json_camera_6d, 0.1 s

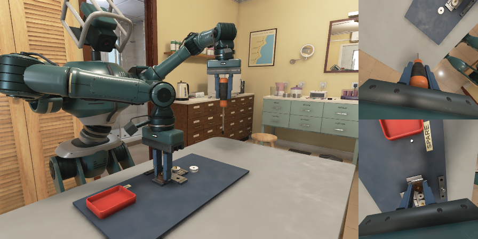R -44 141 565, 0 98 19, -74 -13 66, 24. L 156 -85 748, 2 98 18, -95 -4 32, 29. Base. Camera 279, 0 -98 -19
{"right": {"position": [-0.044, 0.141, 0.565], "rotation": [-0.676, 0.144, -0.723, -0.737, -0.130, 0.663], "gripper": 0.024}, "left": {"position": [0.156, -0.085, 0.748], "rotation": [-0.324, 0.177, -0.929, -0.946, -0.044, 0.321], "gripper": 0.029}, "base": [0.000, 0.000, 0.000]}

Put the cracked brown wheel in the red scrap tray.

{"right": {"position": [-0.044, 0.138, 0.564], "rotation": [-0.676, 0.144, -0.723, -0.737, -0.129, 0.664], "gripper": 0.000}, "left": {"position": [0.156, -0.086, 0.748], "rotation": [-0.324, 0.177, -0.929, -0.946, -0.044, 0.321], "gripper": 0.000}, "base": [0.000, 0.000, 0.000]}
